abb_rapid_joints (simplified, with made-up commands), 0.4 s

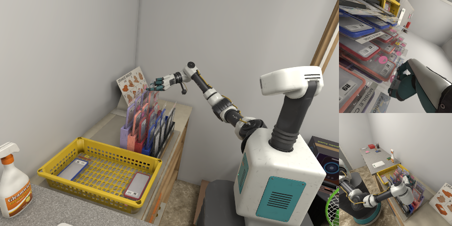R joints 47 71 61 117 -81 -140, 530 -599 1184, 96 -1 -27, -1 100 -8, 40, tips 15 19 124, 21 42 64, 4 107 125, -10 38 59, -21 38 54. Torso joints 341. Base. Camera 278 599 1650, 9 -89 -45, -98 -17 13
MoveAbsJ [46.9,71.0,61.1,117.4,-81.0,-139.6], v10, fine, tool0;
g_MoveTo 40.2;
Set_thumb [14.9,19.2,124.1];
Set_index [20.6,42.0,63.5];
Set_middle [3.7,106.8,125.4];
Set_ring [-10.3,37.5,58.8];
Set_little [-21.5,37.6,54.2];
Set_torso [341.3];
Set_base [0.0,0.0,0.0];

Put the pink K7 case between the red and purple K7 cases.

MoveAbsJ [43.8,71.8,63.4,118.1,-79.2,-139.4], v40, fine, tool0;
g_MoveTo 25.1;
Set_thumb [14.4,25.6,123.5];
Set_index [20.6,41.9,63.5];
Set_middle [4.0,100.3,126.6];
Set_ring [-10.2,37.8,59.1];
Set_little [-20.6,37.4,54.4];
Set_base [-0.1,0.0,0.0];
